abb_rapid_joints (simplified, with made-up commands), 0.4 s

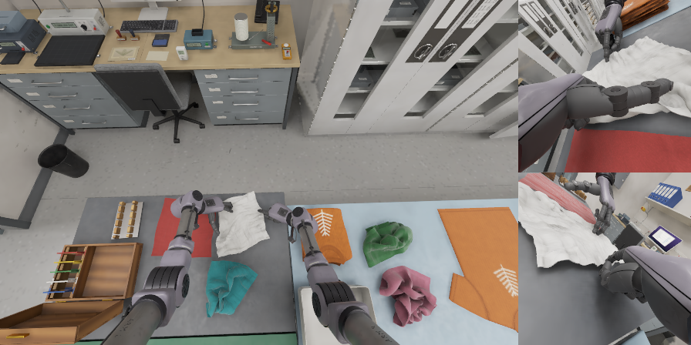R joints 8 -6 54 56 -44 -92, 427 -68 793, 14 20 -97, 54 80 25, 0, tips 33 78 94, 27 113 121, 5 40 64, -11 37 59, -27 36 54. L joints 18 2 50 43 -64 -83, 441 179 816, -10 -4 -99, -40 92 0, 74, tips 108 -14 78, 26 -102 125, 5 -104 125, -10 -31 73, -27 -38 59. Torso joints 687. Base. Camera 220 -2 1777, 41 -1 -91, -3 -100 0
T_ROB_R: MoveAbsJ [8.4,-5.6,53.8,55.6,-44.2,-92.1], v10, fine, tool0;
T_ROB_R: g_MoveTo 0.0;
T_ROB_R: Set_thumb [32.8,78.0,94.3];
T_ROB_R: Set_index [26.7,112.8,120.5];
T_ROB_R: Set_middle [5.0,40.1,63.9];
T_ROB_R: Set_ring [-11.2,37.2,59.1];
T_ROB_R: Set_little [-26.8,36.1,54.2];
T_ROB_L: MoveAbsJ [17.5,2.0,50.3,43.1,-64.0,-83.0], v10, fine, tool0;
T_ROB_L: g_MoveTo 74.2;
T_ROB_L: Set_thumb [107.7,-14.2,77.8];
T_ROB_L: Set_index [25.6,-102.5,125.1];
T_ROB_L: Set_middle [5.0,-104.4,125.4];
T_ROB_L: Set_ring [-10.3,-30.6,73.5];
T_ROB_L: Set_little [-27.1,-37.7,59.2];
Set_torso [686.7];
Set_base [0.0,0.0,0.0];

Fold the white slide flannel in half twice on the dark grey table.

T_ROB_R: MoveAbsJ [6.3,-3.6,56.7,56.4,-45.8,-91.6], v60, fine, tool0;
T_ROB_R: Set_thumb [32.6,78.0,95.1];
T_ROB_R: Set_index [25.7,105.3,122.5];
T_ROB_R: Set_middle [5.0,40.1,63.8];
T_ROB_R: Set_ring [-11.0,37.3,59.0];
T_ROB_R: Set_little [-26.7,35.7,54.4];
T_ROB_L: MoveAbsJ [18.1,2.1,49.4,43.2,-63.7,-83.2], v10, fine, tool0;
T_ROB_L: g_MoveTo 73.8;
T_ROB_L: Set_thumb [107.8,-14.3,77.7];
T_ROB_L: Set_index [25.7,-102.5,125.7];
T_ROB_L: Set_middle [5.0,-103.0,125.5];
T_ROB_L: Set_ring [-10.1,-30.4,73.8];
T_ROB_L: Set_little [-27.4,-37.8,59.0];
Set_base [-0.1,0.0,0.0];
